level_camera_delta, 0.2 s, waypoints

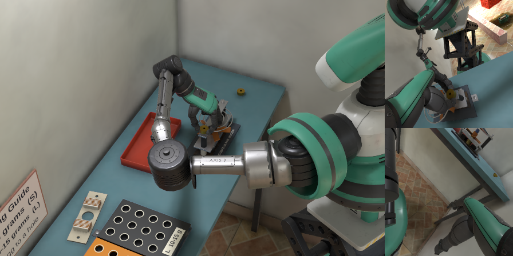R 465 1430 1321, 0 100 1, -99 0 17, 96, tips 15 -12 123, 21 106 124, 4 106 125, -12 107 122, -28 104 102. L 33 1203 1230, 0 100 1, -98 0 18, 18, tips 15 -30 124, 24 -62 125, 6 -64 125, -10 -40 61, -21 -39 56. Base. Camera 2123, 0 70 71, 100 0 0

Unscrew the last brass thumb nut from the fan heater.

R500500500t500500500m500500500r500500500l500500500 L501500500500448500485t502481495i498508498m499508497r500500497l500500498 B500500500
